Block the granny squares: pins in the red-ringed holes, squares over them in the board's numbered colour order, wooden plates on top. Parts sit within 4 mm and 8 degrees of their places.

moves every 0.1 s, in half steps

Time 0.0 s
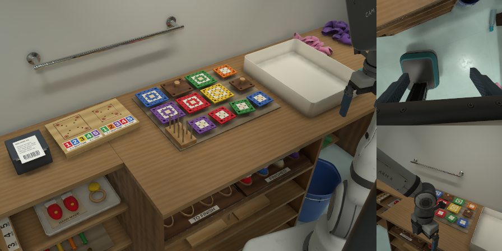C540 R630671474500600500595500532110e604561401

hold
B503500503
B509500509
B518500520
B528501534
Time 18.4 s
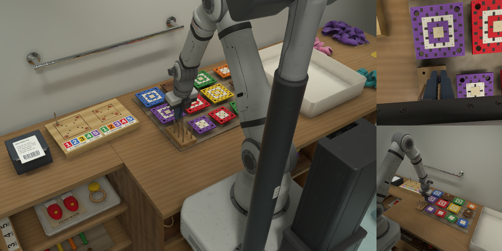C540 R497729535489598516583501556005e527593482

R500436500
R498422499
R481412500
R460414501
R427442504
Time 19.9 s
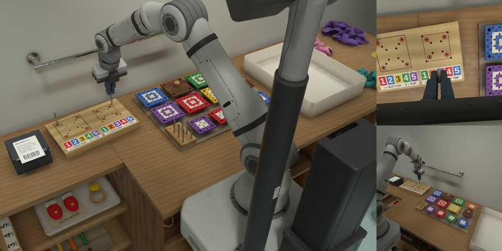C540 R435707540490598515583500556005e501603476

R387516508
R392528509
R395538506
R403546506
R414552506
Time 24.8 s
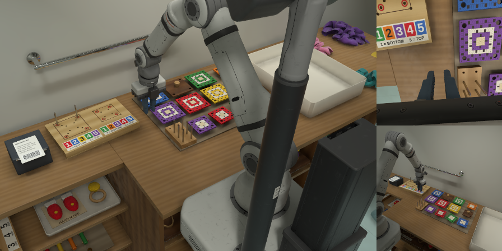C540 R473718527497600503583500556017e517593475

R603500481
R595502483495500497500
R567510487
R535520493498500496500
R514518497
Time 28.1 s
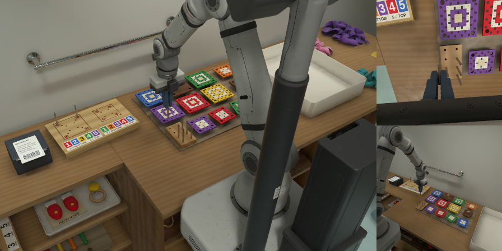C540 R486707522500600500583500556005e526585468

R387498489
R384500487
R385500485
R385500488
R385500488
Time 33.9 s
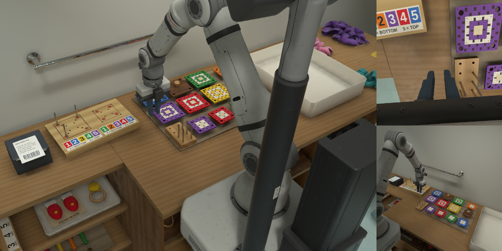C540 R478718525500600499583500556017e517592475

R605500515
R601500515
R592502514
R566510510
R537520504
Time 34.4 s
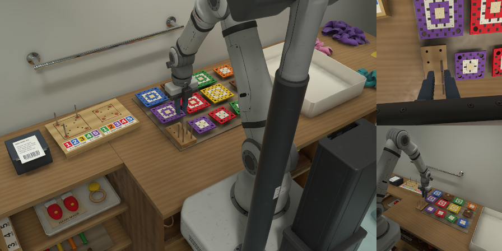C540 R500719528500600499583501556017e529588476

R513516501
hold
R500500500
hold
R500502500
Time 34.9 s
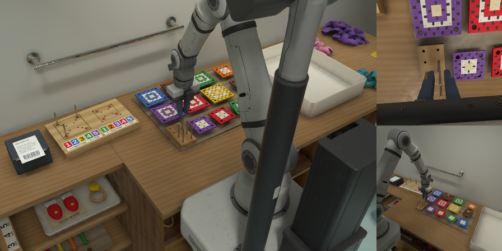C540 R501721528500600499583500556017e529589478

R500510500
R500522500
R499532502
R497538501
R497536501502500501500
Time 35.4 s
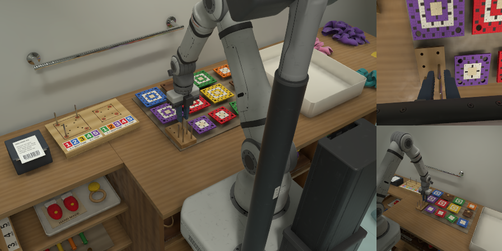C540 R501728528501600499583500556017e527592481

R500528500
R500516500
hold
hold
R500498500500500500483
hold
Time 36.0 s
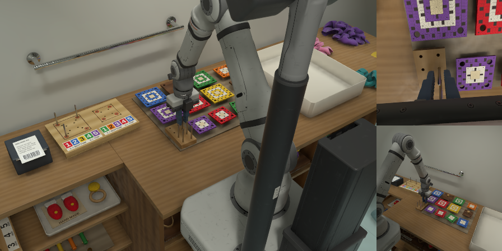C540 R501731528500600500583500556017e526594484

R500500500
hold
hold
hold
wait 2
R501484498
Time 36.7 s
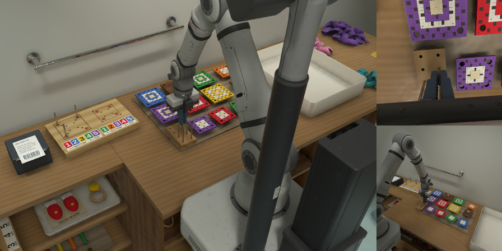C540 R501731528500600500583500556005e526594484

R501464498
R500444500
R500430500
R488416500
R473410498
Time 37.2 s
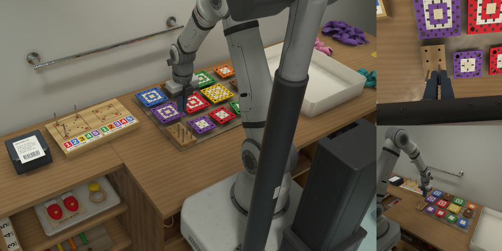C540 R500714528500600500583500556005e530587475

R440434498
R412468498
R393492498
R390498496
R393498495
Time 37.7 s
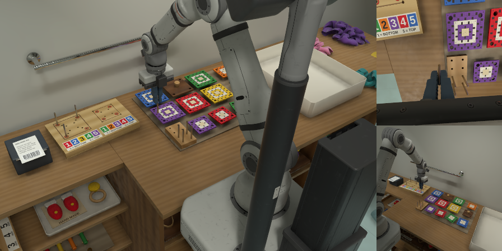C540 R476707528501600500583500556005e522588472

R393500495
R392500497
R392500497
R392500497
R393504495
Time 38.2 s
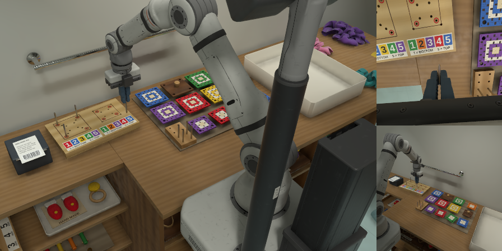C540 R448707527501600500583500556005e507598474

R393510495
R394518496
R398530498
R402538496
R411546497
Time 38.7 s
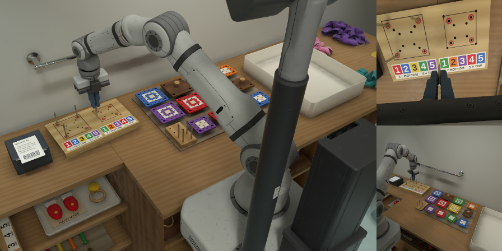C540 R421714526501600499583500556005e490614476

R422548497
R449548499
R477540500
R496522500
hold
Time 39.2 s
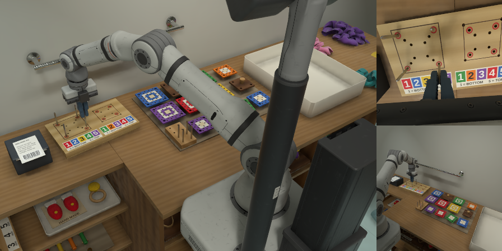C540 R412724526500600500583500556005e482628478

hold
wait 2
R500512500
R500524500
R500532500
R500532500
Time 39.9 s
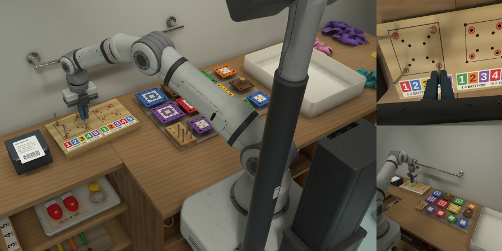C540 R412727526500600499583500556005e481630479

R500534500
R500536500
R500526500
hold
hold
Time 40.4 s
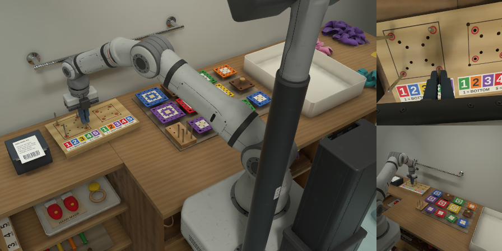C540 R412731526500600500583500556005e481632479

R500508500500502500512
R501502498
R501500498500500500500
R500498500
hold
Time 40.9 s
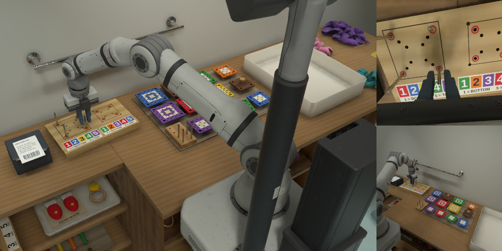C540 R412731526500600500583500556017e481632479

hold
hold
hold
R500482500
R503462499
R518438497
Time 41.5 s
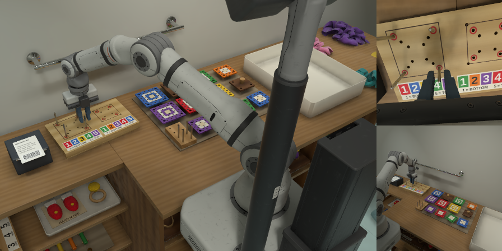C540 R412728526500600500583500556017e482630478

R540430496502500501500
R570450493503500502500
R597478491505500503500
R610496490505500503500
R611498491507500504500
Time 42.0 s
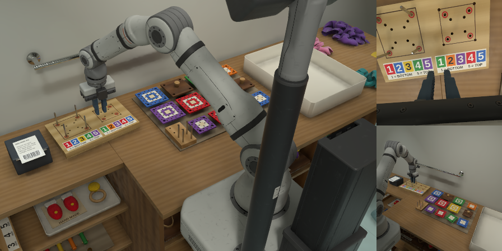C540 R428718525498600503583500556017e494609475

R611500491507500504500
R610500490505500503500
R610500490505500503500
R610500490505500503500
R610500490505500503500
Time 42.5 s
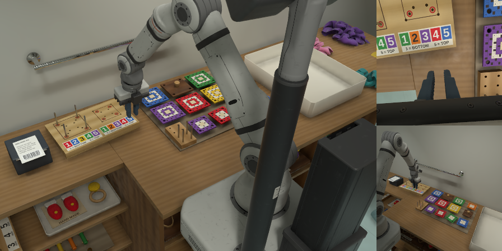C540 R459718522493599509583501556017e511593471

R610500490505500503500
R610500490506500501500
R610500490506500501500
R607500490505500503500
R597502491505500503500
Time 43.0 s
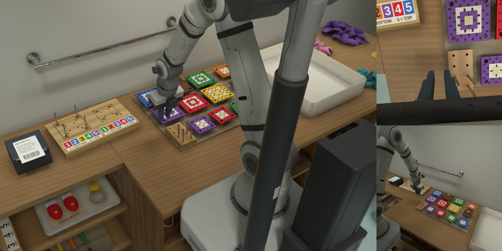C540 R487718519490598514583500556017e526584467

R570510493
R538520495502502501500
R514518499
hold
hold
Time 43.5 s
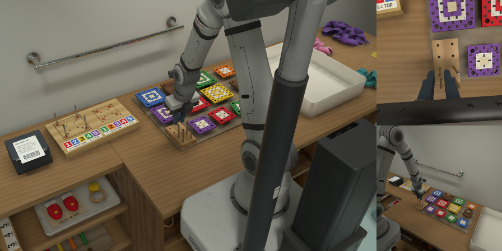C540 R498721517489598516583501555017e530583468

hold
R499510502
R500522500
R500532500
R500536500
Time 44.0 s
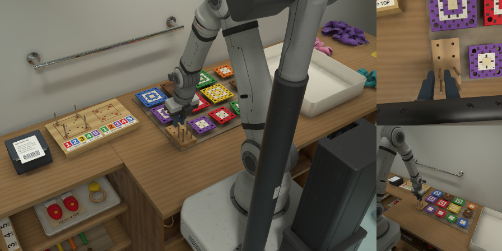C540 R497725518489598516583501555017e528585471

R500534500
R500528500
R500516500
hold
hold
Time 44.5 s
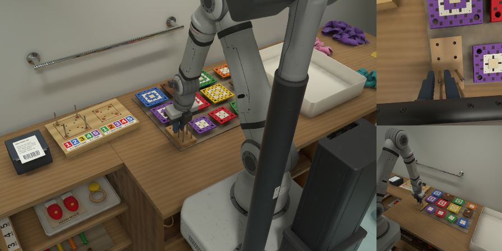C540 R497731518489598516583500555017e525589475

R500498500500500500483
hold
R500500500
hold
hold
hold
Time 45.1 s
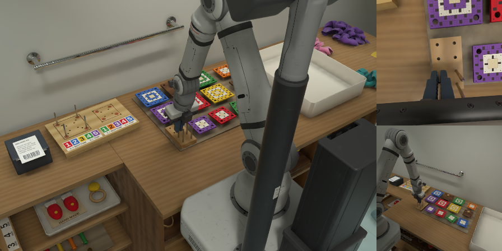C540 R497731518489598516583500555005e525589475

hold
hold
R500482500
R500460500
R501436498
R497420501
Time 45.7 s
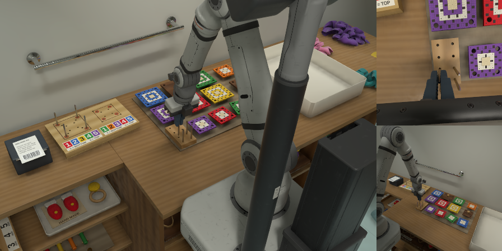C540 R498721518489598516583500555005e529585470

R480410509
R459414517
R428444529
R403478539
R390498545
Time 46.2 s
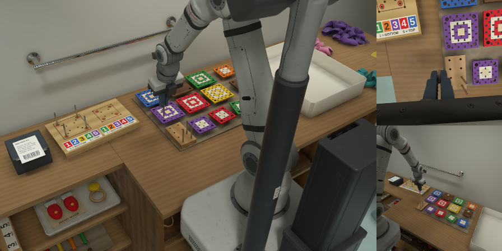C540 R481707525489598516584500555005e529581463

R390500545
R391500543
R393500545502498501500
R392500546
R393500545
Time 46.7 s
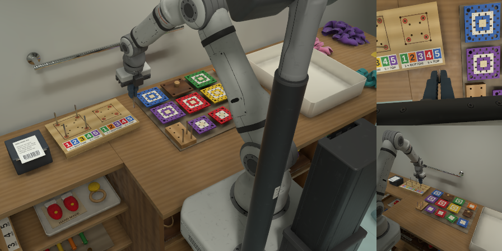C540 R453707537490598516583500556005e513593472

R391506543
R391514543
R396526544
R399538542
R407548537
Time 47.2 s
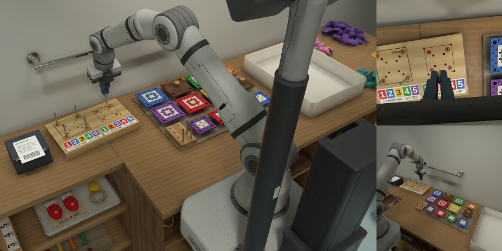C540 R426713548490598516583500556005e496613482

R418552534
R446550523
R474544512
R493524503
R500508500
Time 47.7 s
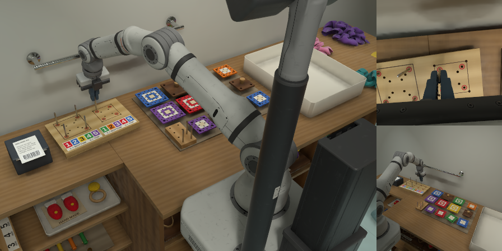C540 R416724552489598516583500556005e488630487

hold
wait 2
R502512501
R502524501
R500532500
R501530498
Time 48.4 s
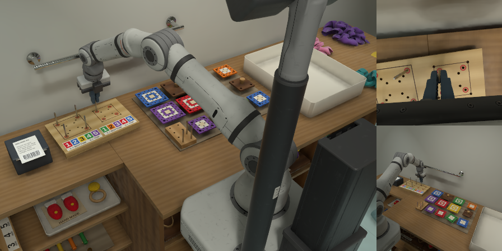C540 R416727552489598516583500556005e487632487

R501534498
R500536500
R500528500
hold
hold
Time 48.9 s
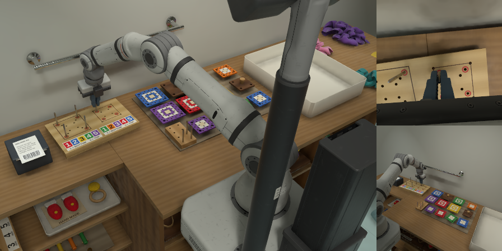C540 R416731552489598517583500556005e486634488

R502510501498500499512
R502502501
R502500501
hold
R501496498
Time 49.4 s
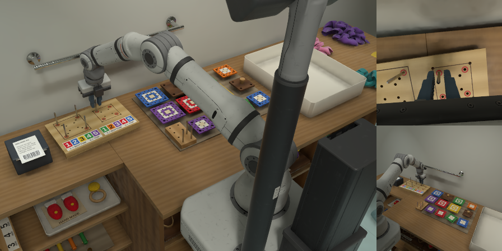C540 R416731552489598516583500556017e487634488

hold
hold
hold
hold
R500480500
R504458498
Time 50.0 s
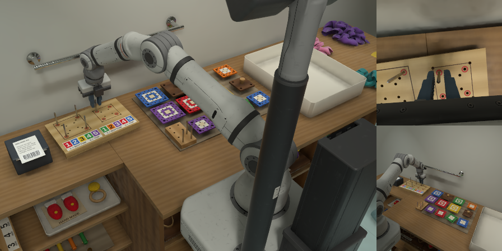C540 R416731552489598516583500556017e487633488

R521436492
R547434484
R576452476
R600482467
R612498463
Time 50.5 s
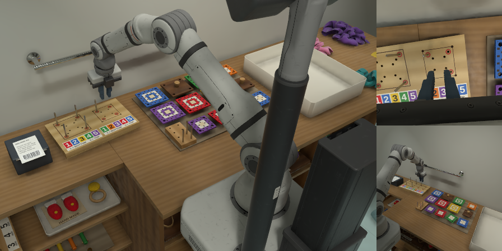C540 R428718548489598516583500556017e496614483

R614500464
R612500463
R612500463
R614500464
R614500464
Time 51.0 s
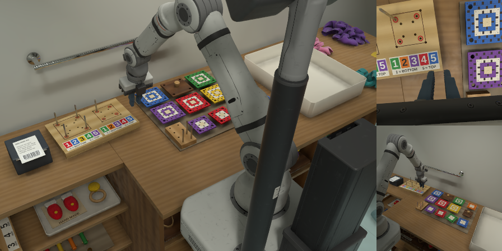C540 R460718538488598516583501556017e512597477

R613500466
R611500465
R612500463
R611500465
R608500465
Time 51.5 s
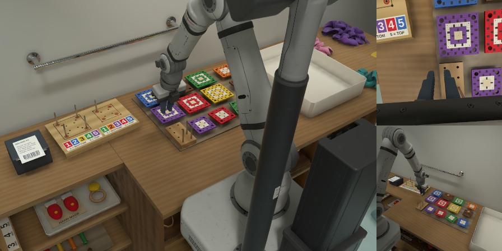C540 R489718528488598516583501556017e527586472

R599502469
R573510477
R543520487
R518518494
hold
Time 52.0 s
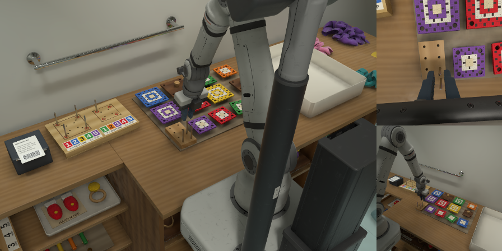C540 R505721523489598516583501556017e534583470

hold
hold
R500510500
R500522500
R500534500
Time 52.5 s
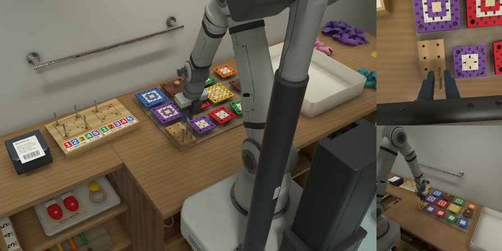C540 R505723522489598516583500556017e533585472

R499536502
R500534500
R500528500
R500516500
hold
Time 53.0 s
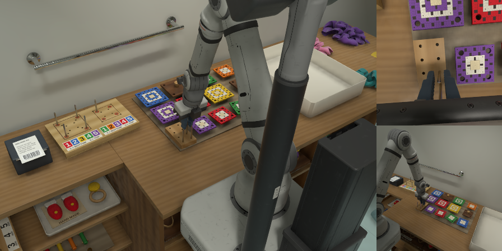C540 R505731523489598516583500556017e530589478

hold
R501500498500500500483
hold
R500500500
hold
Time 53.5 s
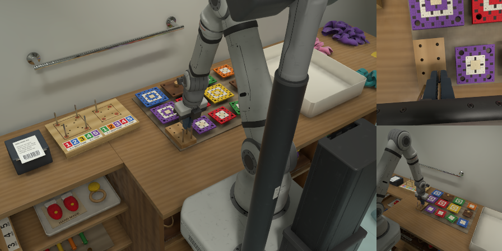C540 R505731523489598516583500556005e530589478

hold
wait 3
R500482500
R500460500
R500436500
R497422501
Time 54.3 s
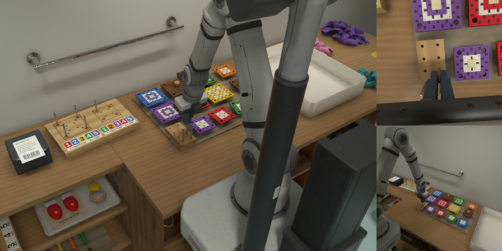C540 R505724523489598516583500556005e533585473

R483412508
R462414516
R432442531
R407476544
R396498551
